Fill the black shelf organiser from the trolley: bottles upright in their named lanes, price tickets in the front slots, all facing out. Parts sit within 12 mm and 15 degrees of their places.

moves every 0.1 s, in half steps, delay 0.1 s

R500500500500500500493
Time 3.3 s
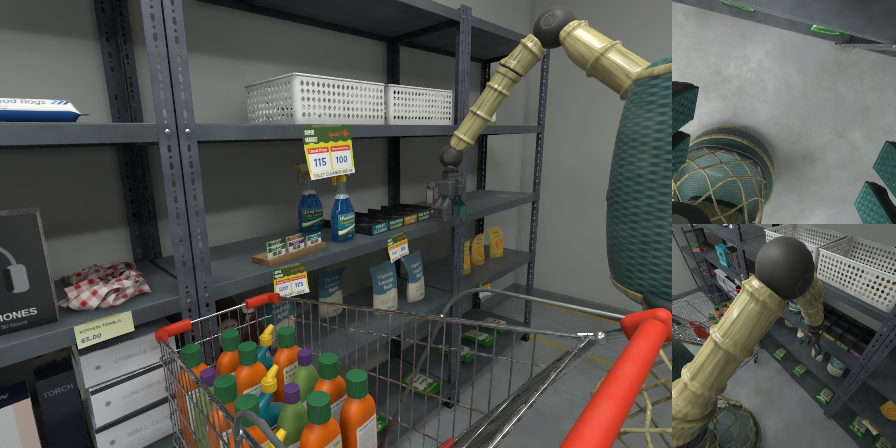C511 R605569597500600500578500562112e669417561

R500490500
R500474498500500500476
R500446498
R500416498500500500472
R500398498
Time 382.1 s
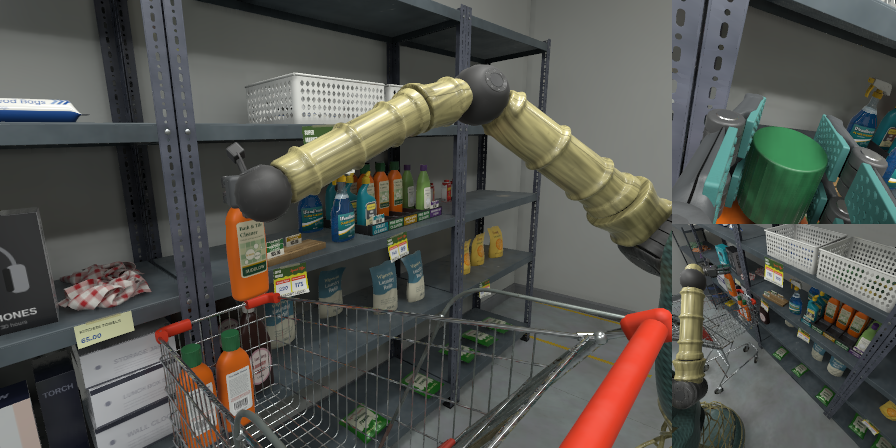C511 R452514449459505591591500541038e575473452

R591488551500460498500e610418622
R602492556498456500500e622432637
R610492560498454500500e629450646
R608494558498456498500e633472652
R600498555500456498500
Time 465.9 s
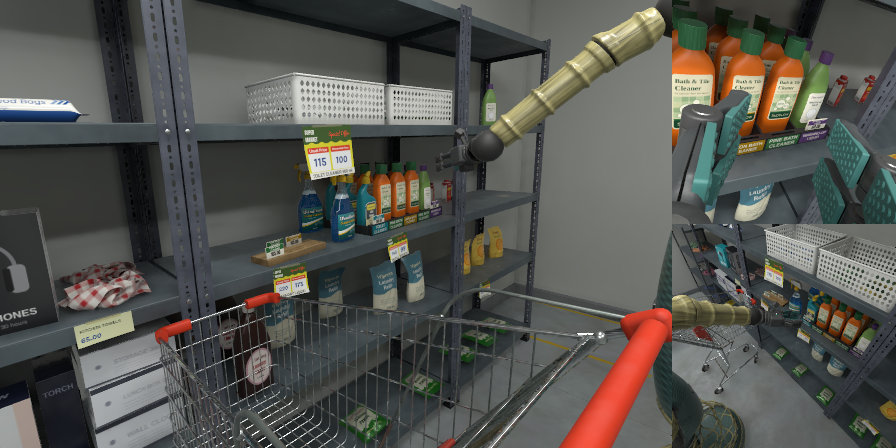C511 R596516575481524595598500519057e692433473

hold
R498500500
hold
R498500500
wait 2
R485506491500498498500
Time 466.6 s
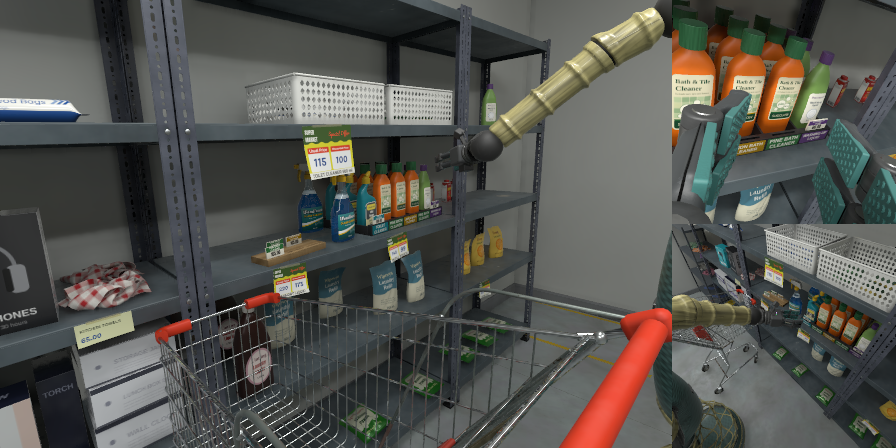C511 R595516575481524595598500519057e692433473

R466512481498494498503
R439524468496490498500
R415532456494486499500
R398538448494484499500
R394538444494482499503
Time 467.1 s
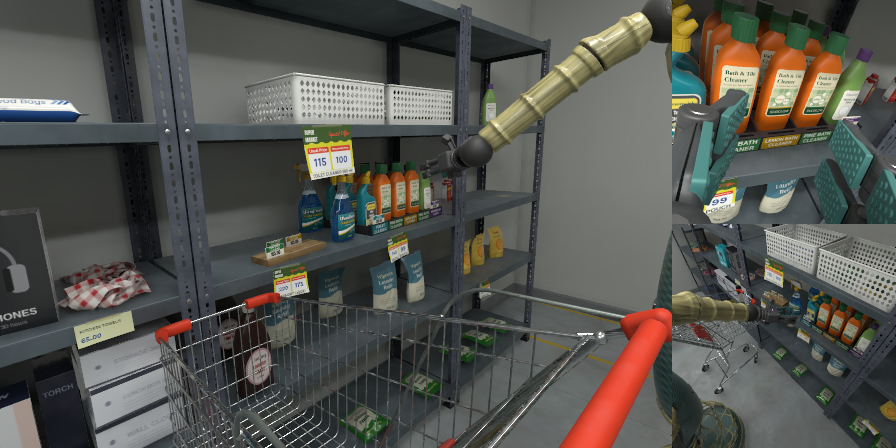C511 R580522567474528592596500527060e685435473

R394540442494482499500
R396540442494482499500
R394540442494482497500e445528511
R392538444494480497503
R394540444494480497500e454538545
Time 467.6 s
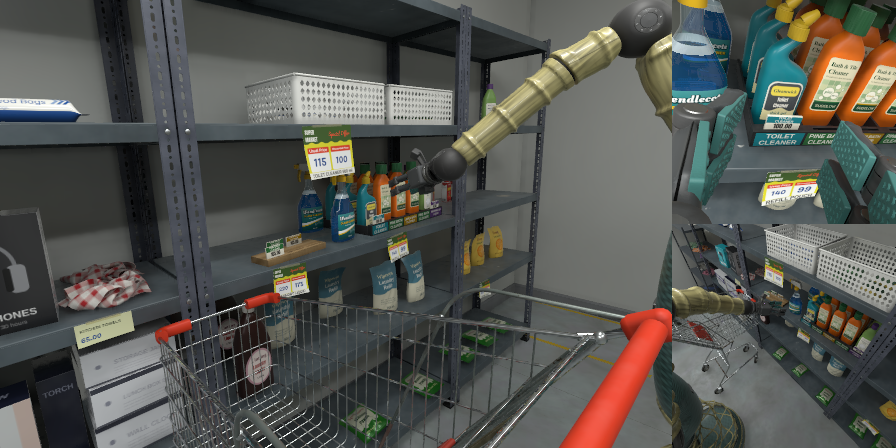C511 R553532553461533586591499541063e668442474

R394540442494482497500e455544555
R394540446492482499500e447544531
R394538444494480499504e441542510
R394538440496480496500e436546504
R394540444494482497500e440554520
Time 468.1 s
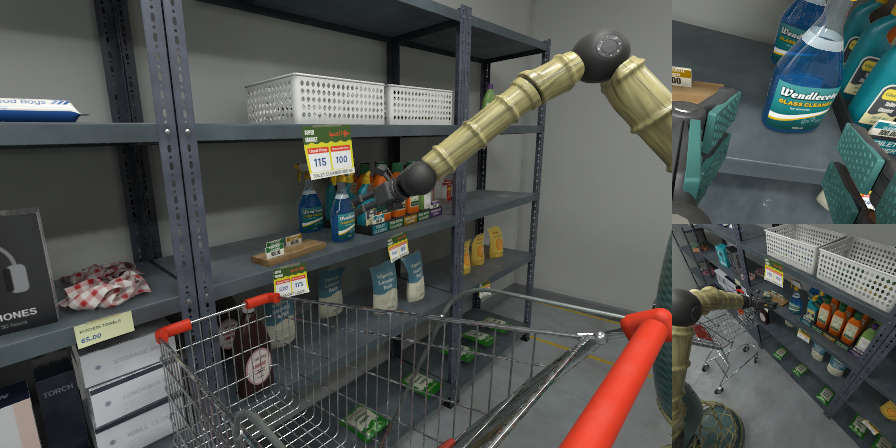C511 R521544535448541575582500557070e652454482

R394540446494482497500e440558524
R396540446496480496503e439560512
R394538442496480496500e438562502
R394538442496482496500e438568506
R399536452496484496500e443580530
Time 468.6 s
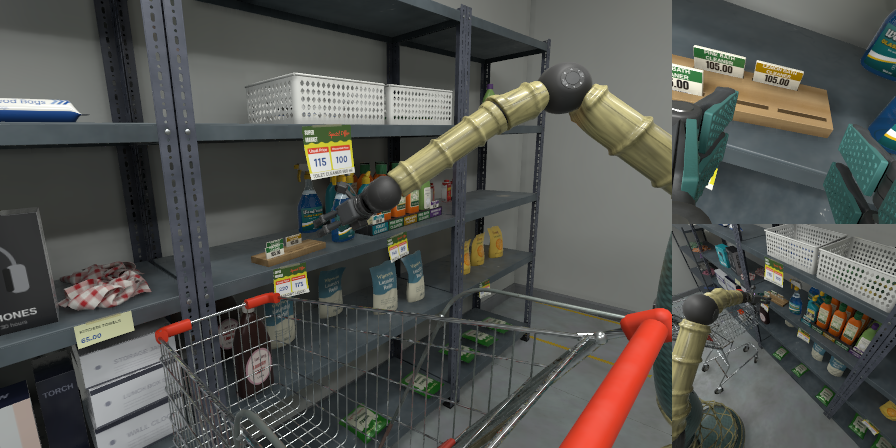C511 R494555521439546564572500569073e635470485

R404532461496486496500e445586529
R407526477498490498500e449596531
R410522487500492500500e448612539
R428518499500496502500e456596524
R450510507e468560499
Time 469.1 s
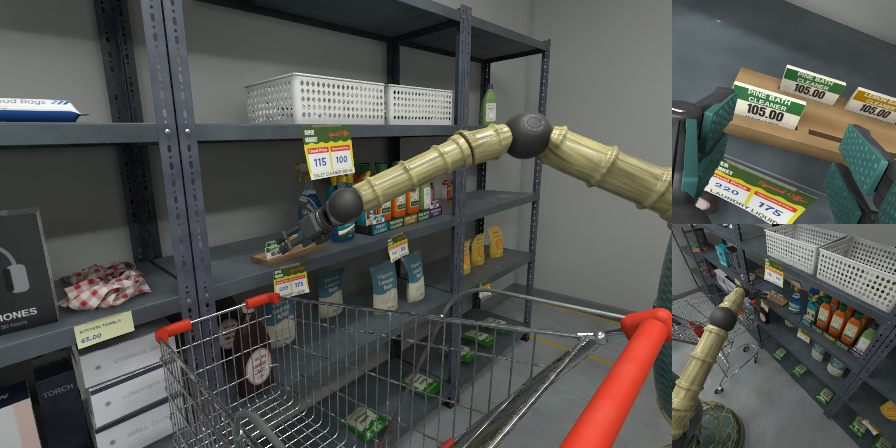C511 R465564512435551556565500576073e619496492

R474500503e483528494
hold
R500498502
hold
hold
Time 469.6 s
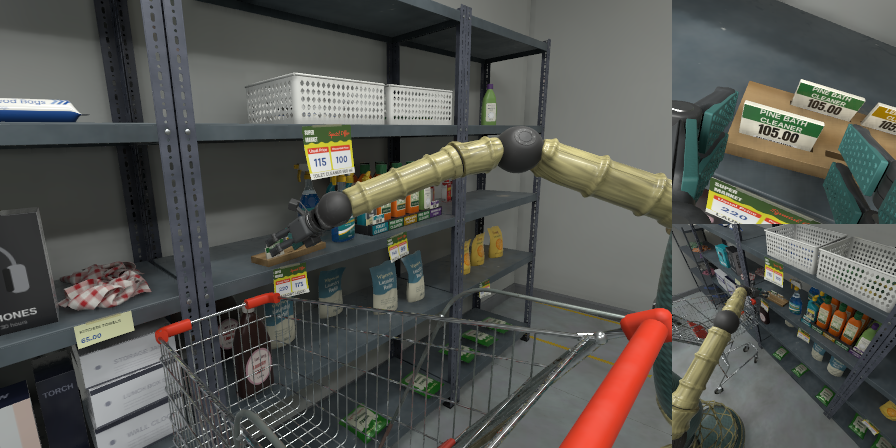C511 R461565512434550556565500576073e614505492

R491504507
R478508518
R468510523e480550502
R468508523e481560510
R474506523e484552506
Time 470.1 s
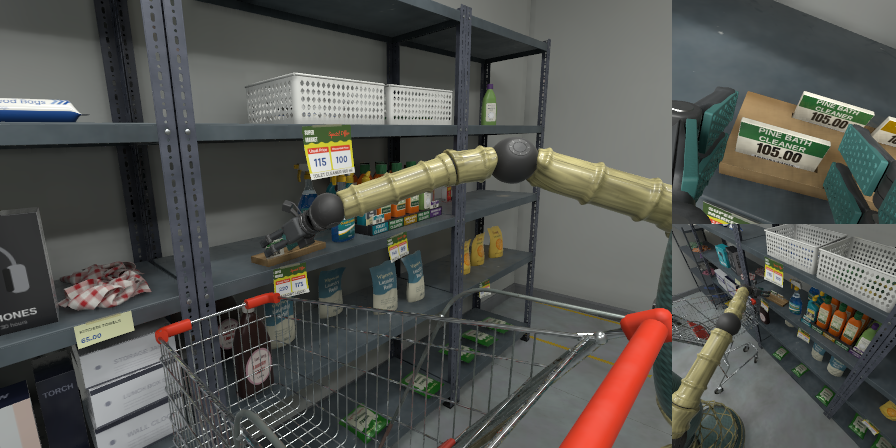C511 R455566516434550556564500576073e611511492

R482502518e486536499
R489500509e491518495
hold
hold
hold
hold
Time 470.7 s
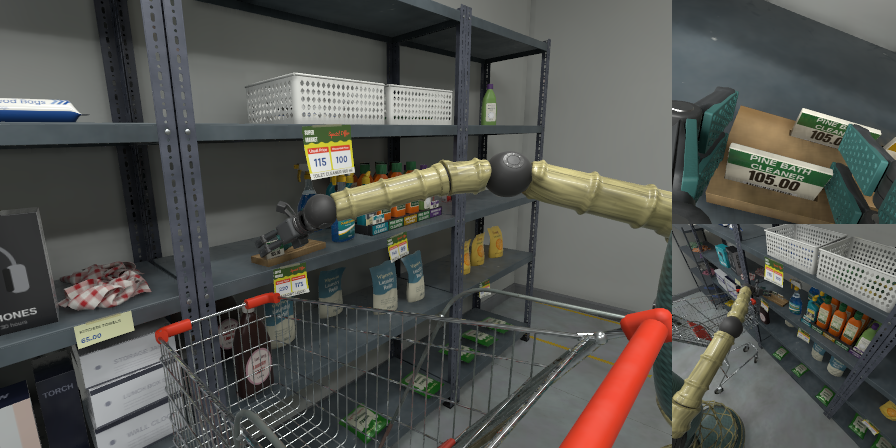C511 R452567519434550556565500576073e608520492

R500500498500500500481
hold
hold
hold
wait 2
R500484500
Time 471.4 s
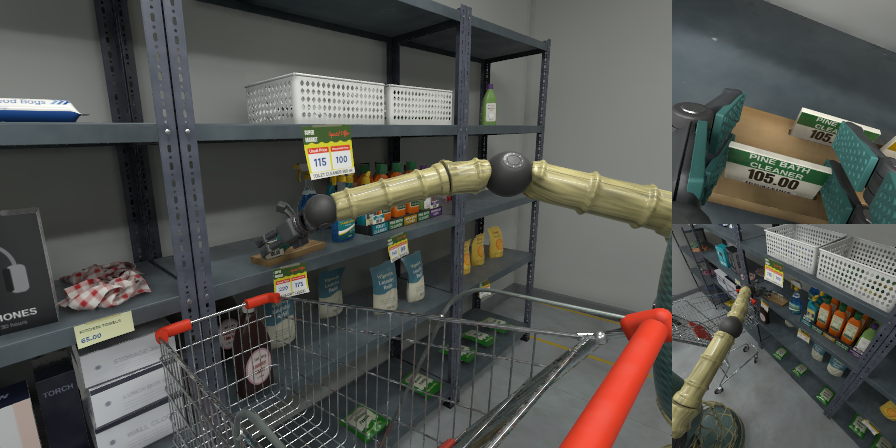C511 R451567519434550556565500576064e608520492

R502470498
R515468489
R528476477
R550486461500502500500e532436519
R572494451e543422524
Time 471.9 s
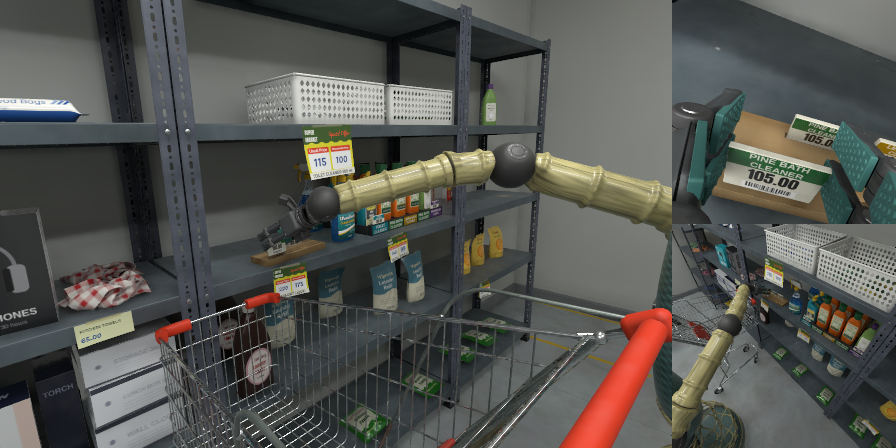C511 R454561516434550556564500576064e611513492

R585494468500502498500
R594494499
R596494539498502498500e569434554
R593492569e573450565
R592492583498502498500e577458569
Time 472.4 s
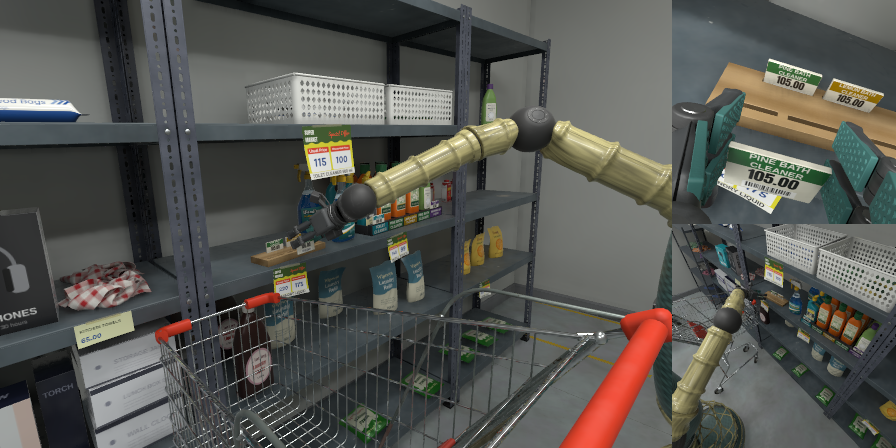C511 R478559513434549557566500575064e627491502

R593492585500504498500e579462567
R595492585e580464563
R595492585e584468560
R595492587498502498500e588472558
R595492587498504500500e588478554
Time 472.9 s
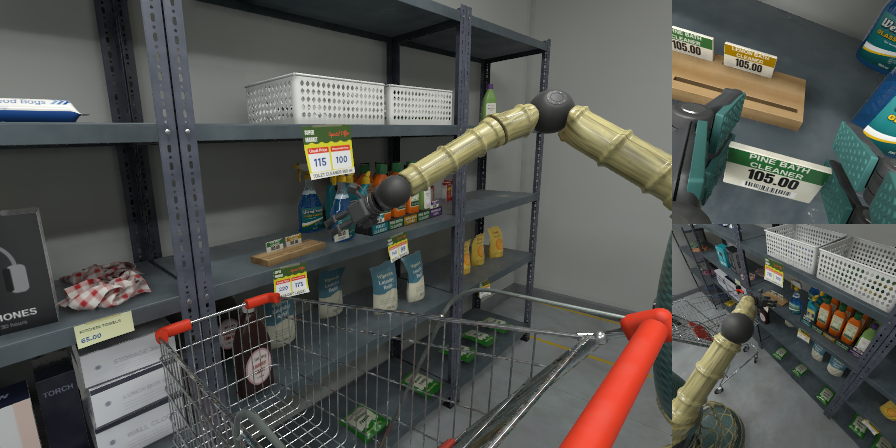C511 R504557535435549558567500575064e650480520

R595492585e589480552
R594492583500502498500e589484548
R592490583500502498500e591488545
R592492583e592492541
R592492583500504500500e592494539
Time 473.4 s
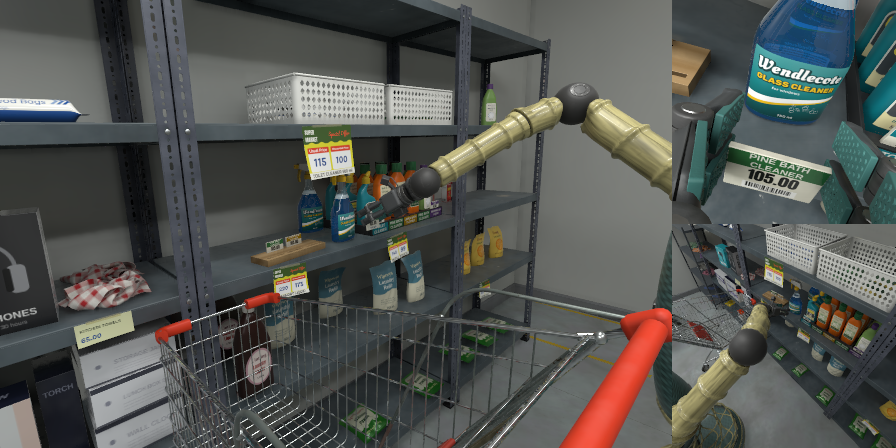C511 R530554559436550559568500573064e675475534

R594492583e594498535
R592490582e593500531
R592492583500502498500e593504529
R589494586
R579500589500502500500
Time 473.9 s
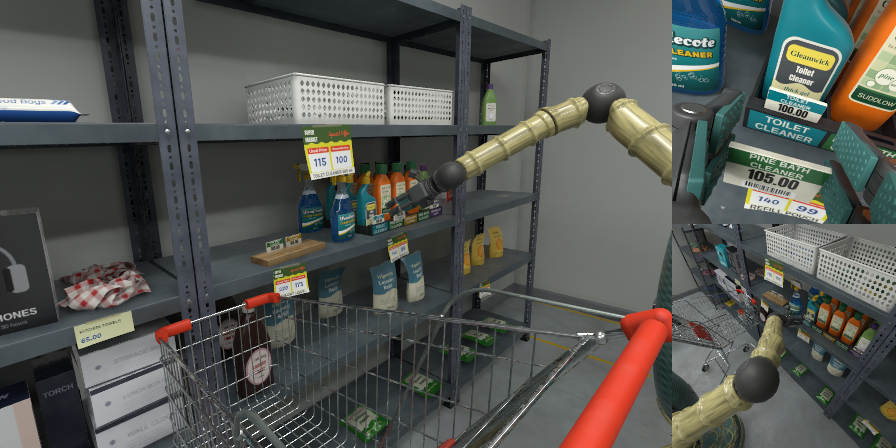C511 R556552582438550560569500572064e702475544

R553508587
R520512582
R483510572
R456504561
R451502551
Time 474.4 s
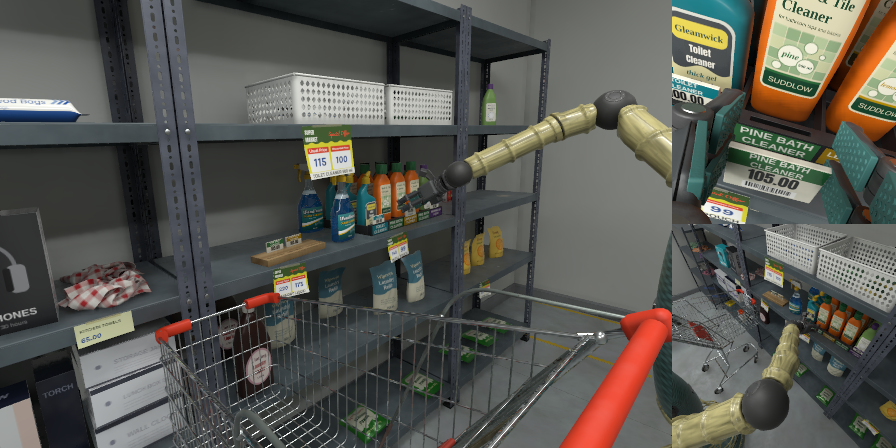C511 R566554606438550560570500572064e711480549

R454504543
R465506534
R474506523
R485502510
hold
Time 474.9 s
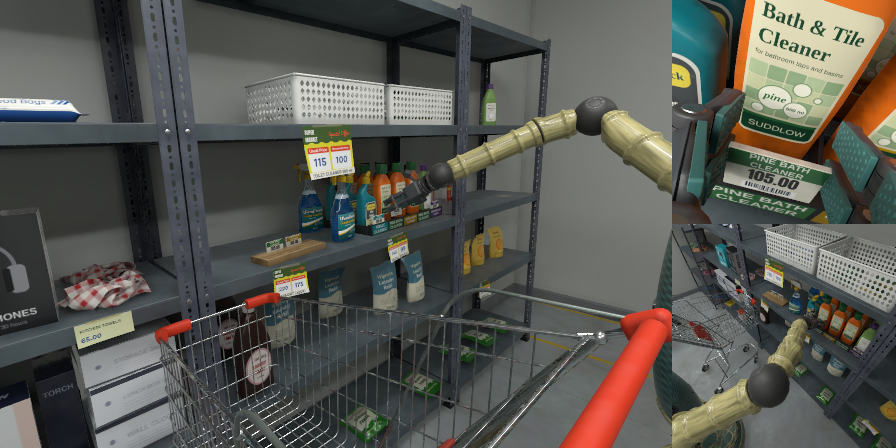C511 R555556617438550561570500571064e699484550

hold
R500500500
hold
hold
R500500498502500500500
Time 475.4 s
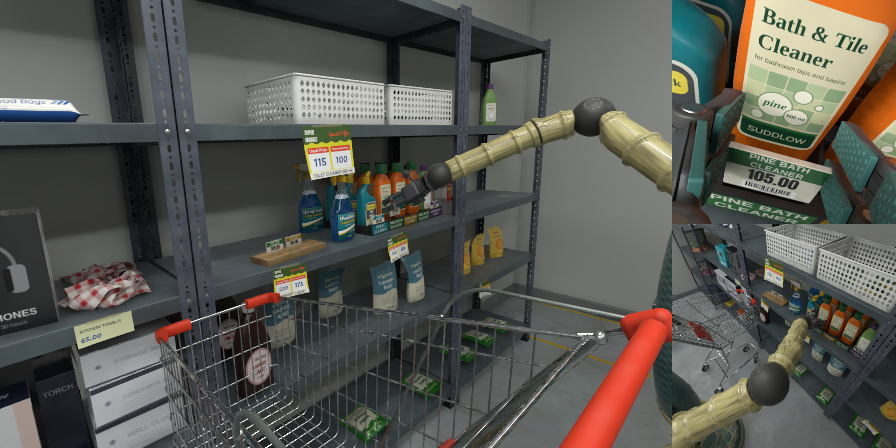C511 R555556618438550561570500571064e698484550

R500502498504500502500
R500504498505500506500
R500506500505500508500
R500504500507500507500
R500504500509500507500
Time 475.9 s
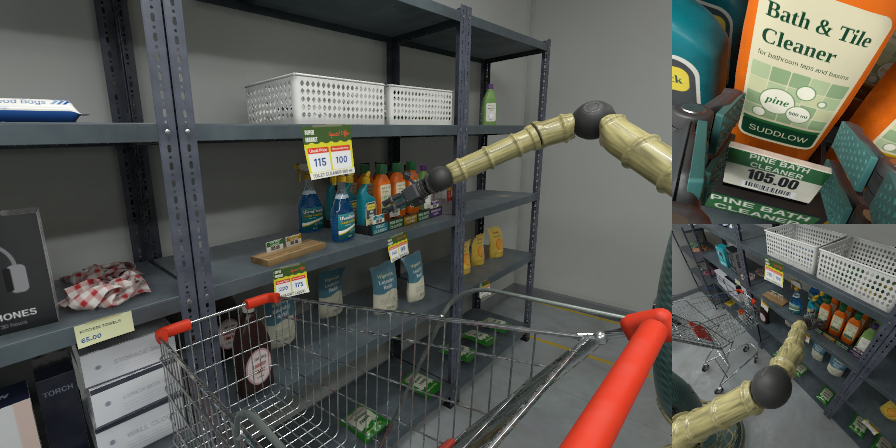C511 R555557617437546562570500571064e699487552

R500506498507500505500
R500506498507500505500
R500506498505500506500
R500510498
R500510500
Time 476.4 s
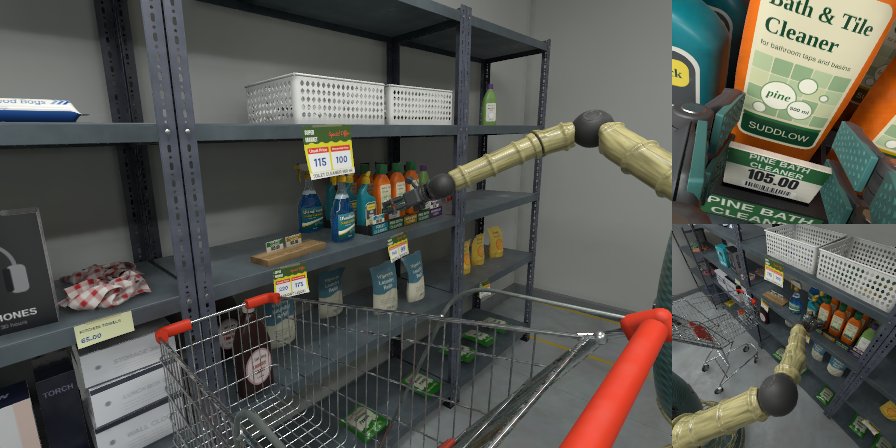C511 R555558617435539565570499571064e702493556

R500512500
R498516500
R498512500
R500508502
hold
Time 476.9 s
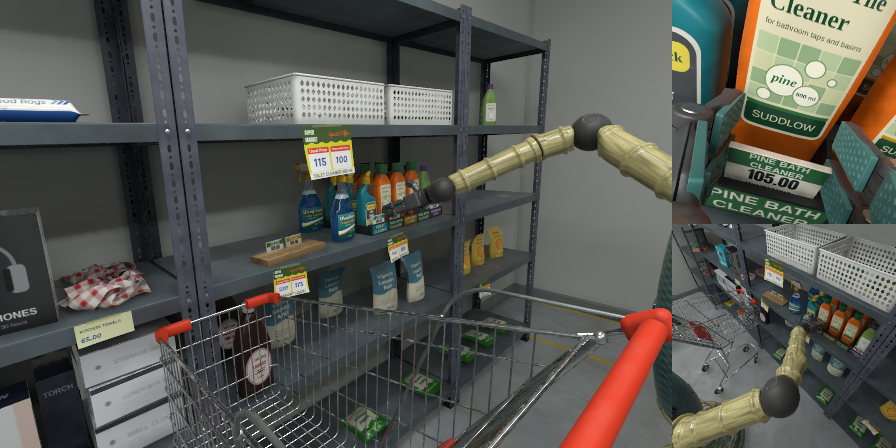C511 R555561617434538565570500571064e702496558

hold
R498504500500500500510
R498504500500500500509
hold
hold
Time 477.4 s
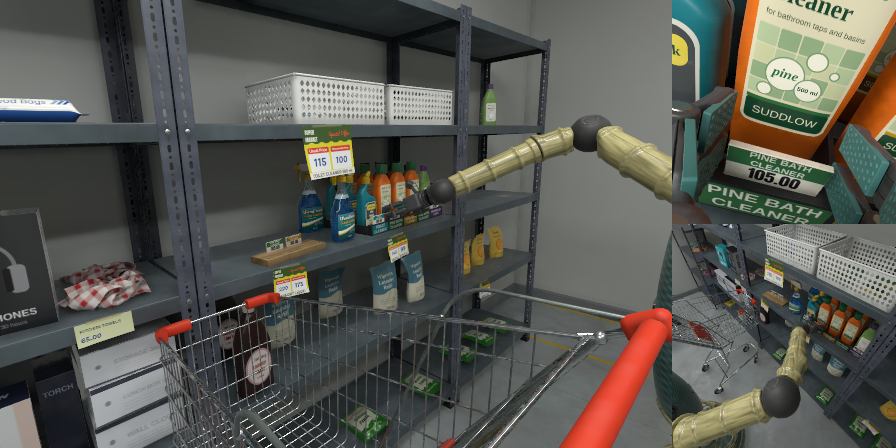C511 R555562618434538565570500571074e702496558

R504496496
R513496487
R526494473
R546486451
R564480436
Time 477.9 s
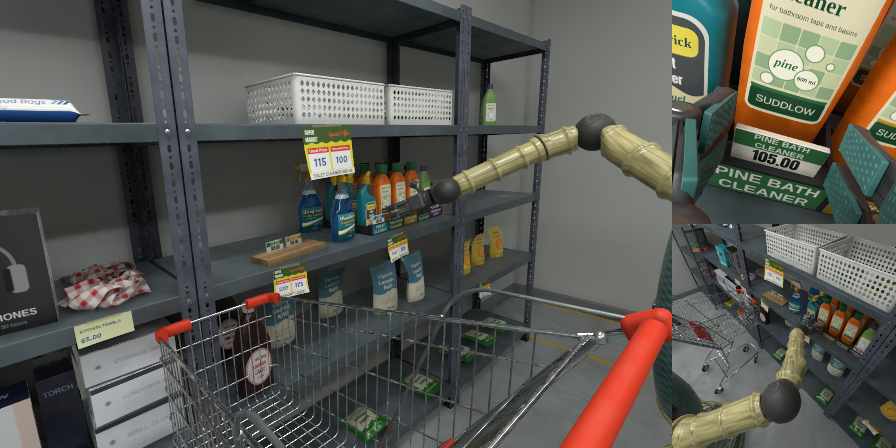C511 R558562615434538565570500571074e706495558

R571476429
R566480433
R548486451e547478489
R527492469
R511496485
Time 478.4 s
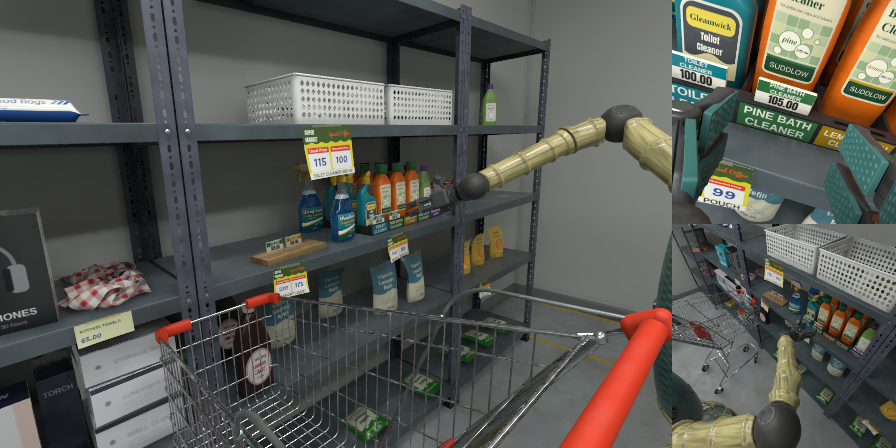C511 R575556597434538565570500571074e724490557

hold
hold
R500500500
hold
R493500493
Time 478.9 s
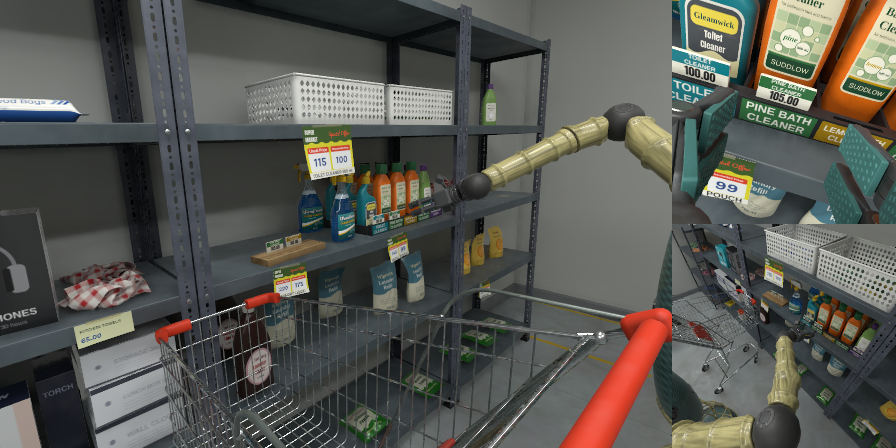C511 R576556596434538565570500571074e725489556

R480500484
R461502468500498498500
R437504448498498496500
R419506433498498496500
R410506426498498496500
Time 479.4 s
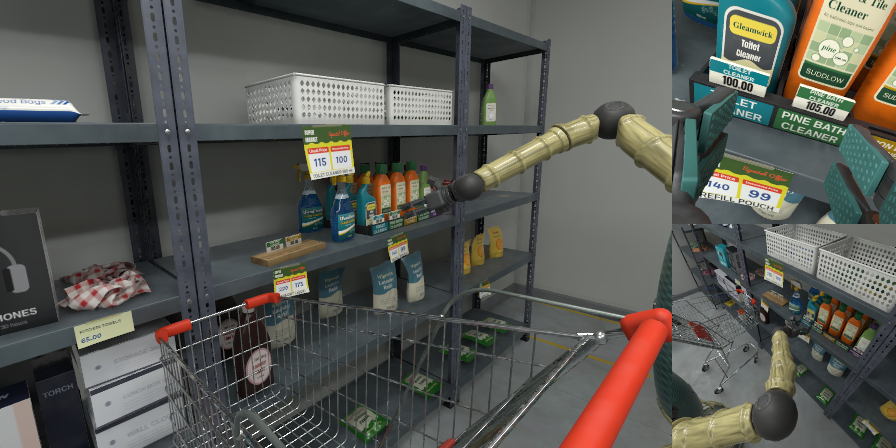C511 R568557589434540564570500572074e716487555

R408504424496498496500
R410506422
R408506422498496498500
R408506422498496496500
R408504424498496496500
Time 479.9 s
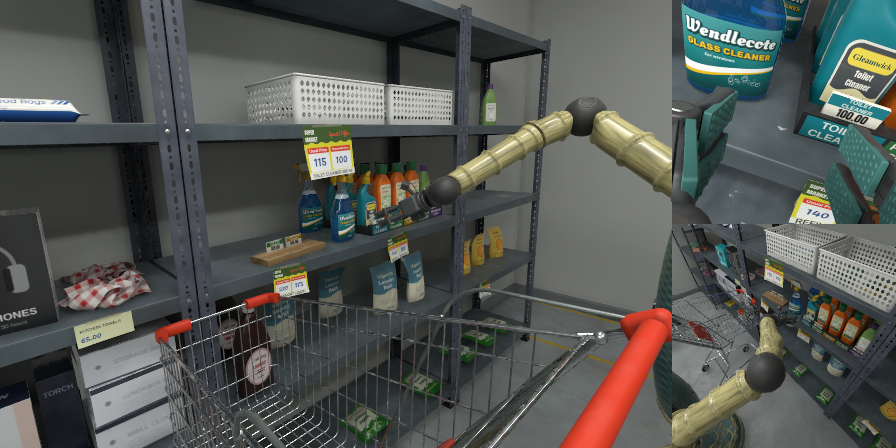C511 R543559568434543561568500573074e689484547

R408506422498496498500
R408506424496498498500
R410504424496498496500
R410506424498496496500
R409506426498496498500
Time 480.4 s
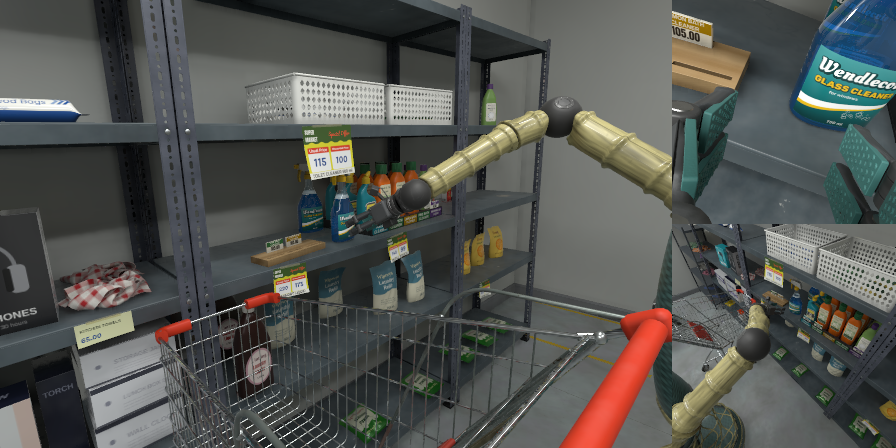C511 R515561545434548558566500575074e663484534

R408506445498496498500e422530457
R407506471e426540465
R409510499e431546469
R415508518e439550476
R422506528e446554479
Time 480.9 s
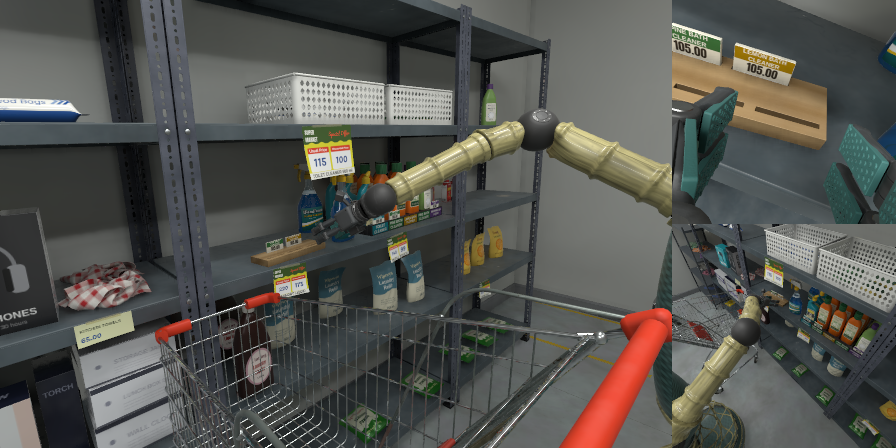C511 R489563536434550556565500576074e641493522

R425506533e448558479
R434506528
R452504521
R475500514
R493498509
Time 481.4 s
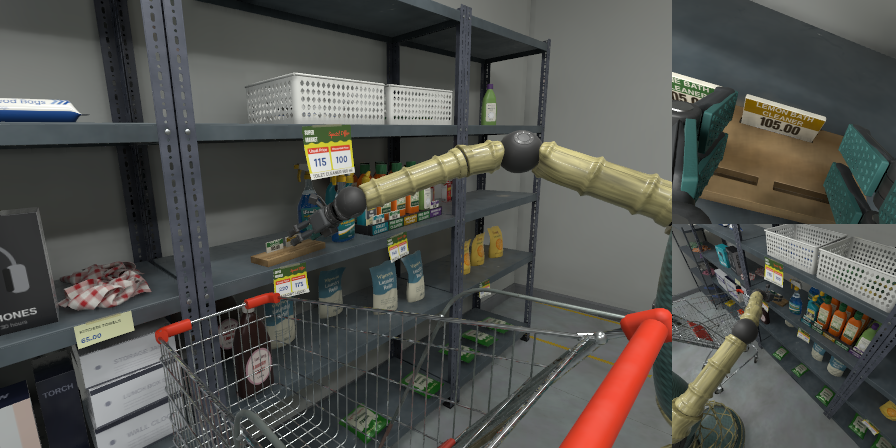C511 R472565542434550556565500576074e627507515

hold
R502500502500500500500
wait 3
R500498500
hold
hold
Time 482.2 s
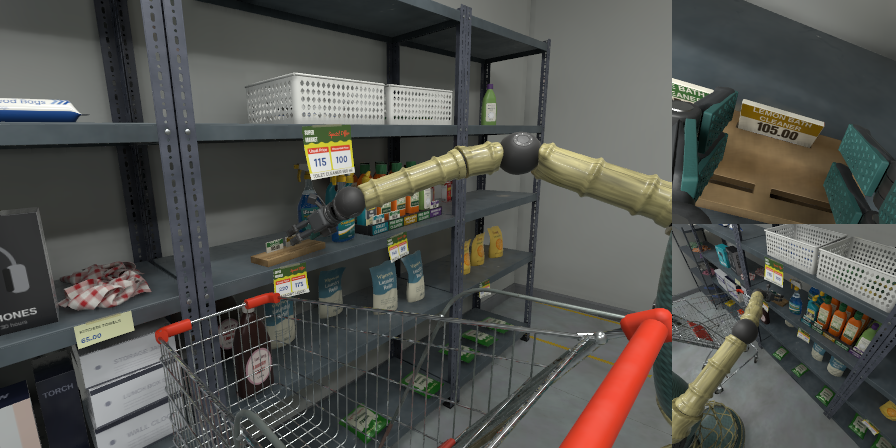C511 R471565543434550556565500576074e626508515

hold
R491502509
R478504518
R472506521
R474506519
R479500516
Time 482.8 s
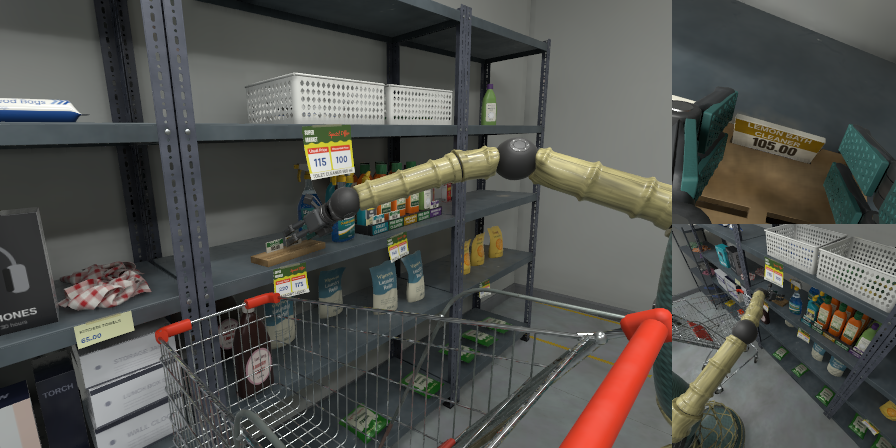C511 R467566547434550556565500576074e623513514

R485500511
R490500505
R496500500
R498500498
hold
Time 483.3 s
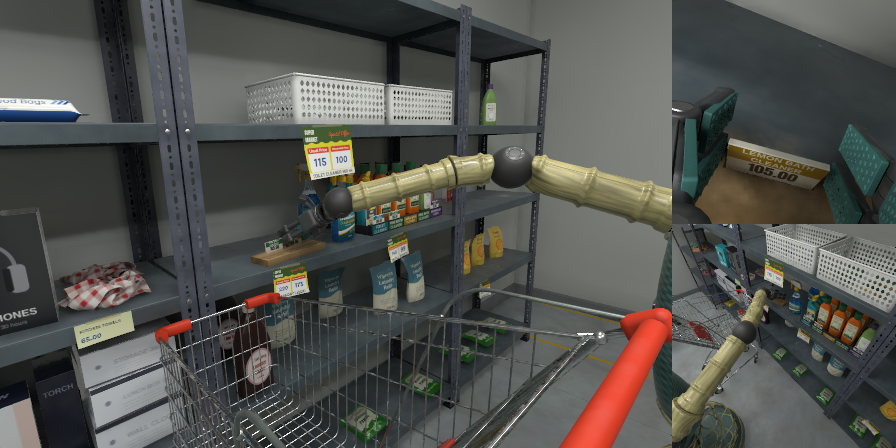C511 R463566549434550556565500576074e620517512

hold
R500500500500500500481
hold
hold
hold
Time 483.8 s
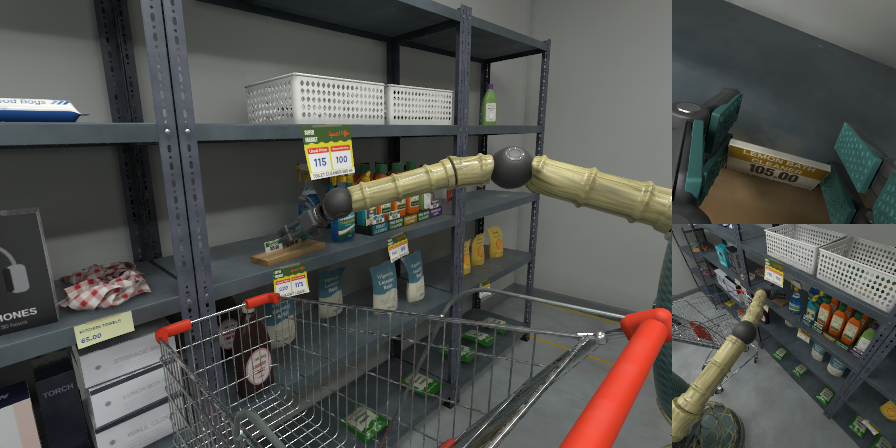C511 R463566549434550556565500576065e619517511

hold
hold
R502484500e505498506
R504470498
R513470489
R526478473
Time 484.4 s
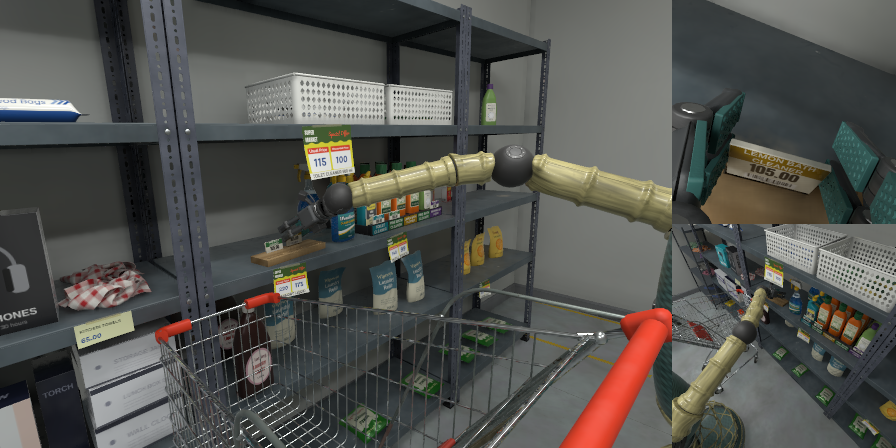C511 R464562549434550556565500576065e620516512

R548486453
R568494437e548428519
R579496426e554428519
R583498428498502498500e551430511
R590498451e556436517
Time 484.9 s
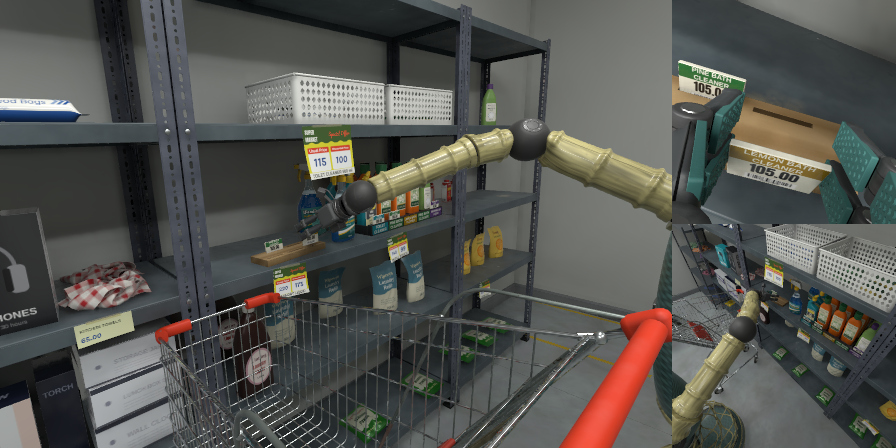C511 R480560533434549556565500576065e631499516

R593496485500502498500e565446528
R593496531e572458541
R591496564498502498500e579470553
R590492580498504498500e584476556
R592490583e588480554
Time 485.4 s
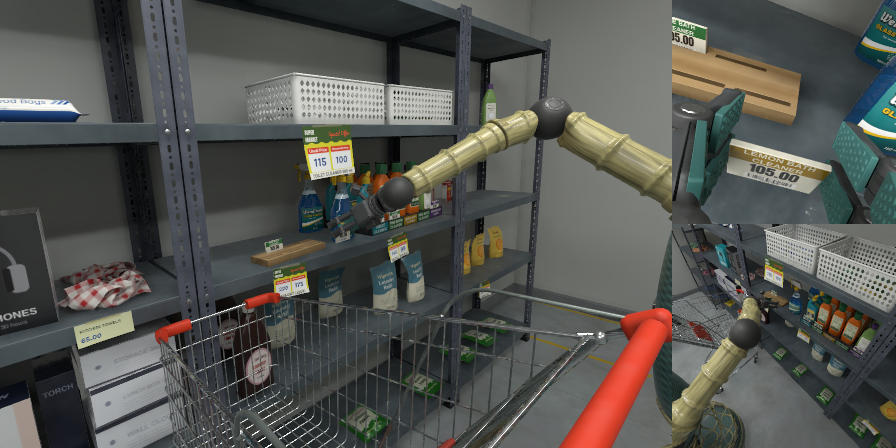C511 R503559535434550557565500576065e650485525

R593490585500502500500e592482553
R592494583500502500500e591488549
R592492583e593490545
R592492583500502498500e594494541
R592490582e594494537
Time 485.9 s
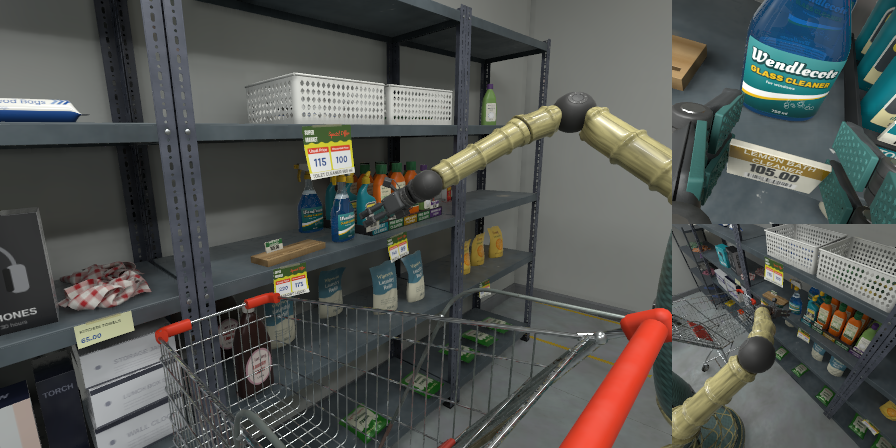C511 R531556561435550558567500574065e676481539

R592492582500504500500e594498535
R590492582
R592492583
R592490582500502500500
R592490582
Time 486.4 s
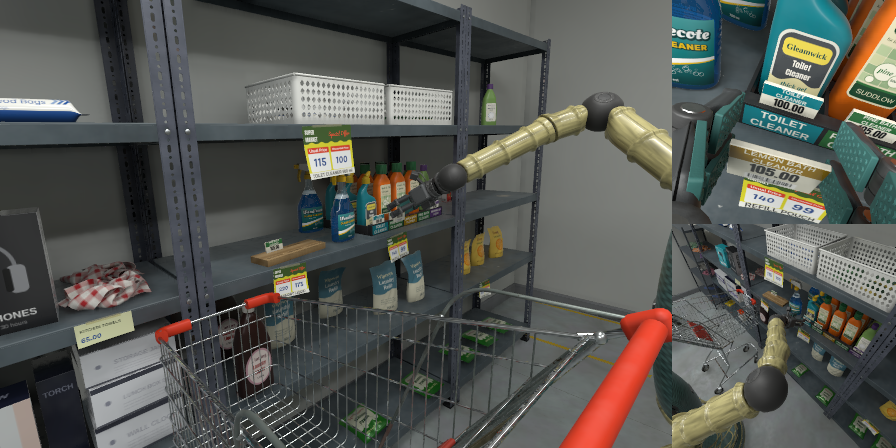C511 R557554584437550559568500573065e703481548

R590490582500502498500
R590492582
R587496586500504500500
R577502589
R547508588
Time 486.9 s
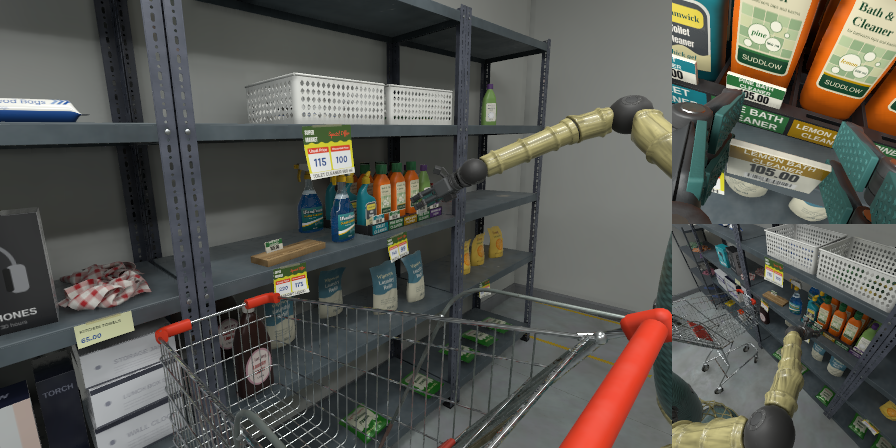C511 R580552605438550560570500572065e728483553

R514512583
R479510572
R456502561
R448500549
R454502541
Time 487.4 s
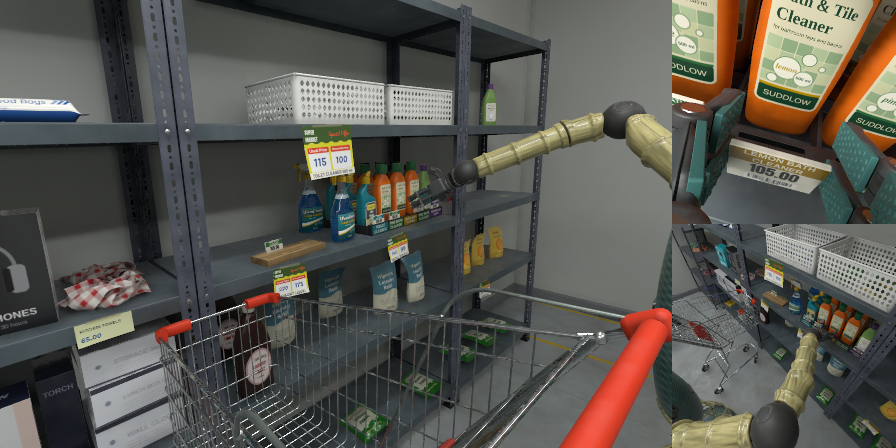C511 R581554627438550560570500572065e725487555

R465506532
R474506523
R485502511
hold
hold
